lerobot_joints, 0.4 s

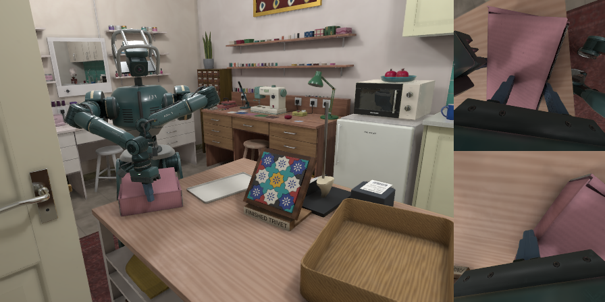R joints 95 4 -116 61 -72 62 -81, 560 11 65, 8 11 -99, -71 -69 -13, 0. L joints 102 16 -109 106 83 -71 3, 426 9 110, 22 -1 -97, -97 -1 -22, 59. Torso joints 355. Base. Camera 1650 55 557, -93 22 -29, 25 97 -4
{"right_j1.pos": 94.9, "right_j2.pos": 3.5, "right_j3.pos": -116.3, "right_j4.pos": 61.4, "right_j5.pos": -71.9, "right_j6.pos": 62.1, "right_j7.pos": -81.2, "right_grip.pos": 0, "left_j1.pos": 101.6, "left_j2.pos": 15.9, "left_j3.pos": -109.3, "left_j4.pos": 106.5, "left_j5.pos": 83.0, "left_j6.pos": -70.9, "left_j7.pos": 2.7, "left_grip.pos": 54, "t1.pos": 355.4, "forward.pos": 0.0, "left.pos": 0.0, "turn_left.pos": 0.0}

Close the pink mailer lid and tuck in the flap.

{"right_j1.pos": 95.1, "right_j2.pos": 3.8, "right_j3.pos": -116.2, "right_j4.pos": 61.6, "right_j5.pos": -71.7, "right_j6.pos": 62.4, "right_j7.pos": -81.4, "right_grip.pos": 0, "left_j1.pos": 99.7, "left_j2.pos": 15.6, "left_j3.pos": -110.5, "left_j4.pos": 107.5, "left_j5.pos": 81.3, "left_j6.pos": -70.3, "left_j7.pos": 4.6, "left_grip.pos": 71, "t1.pos": 355.3, "forward.pos": 0.0, "left.pos": -0.3, "turn_left.pos": 0.0}
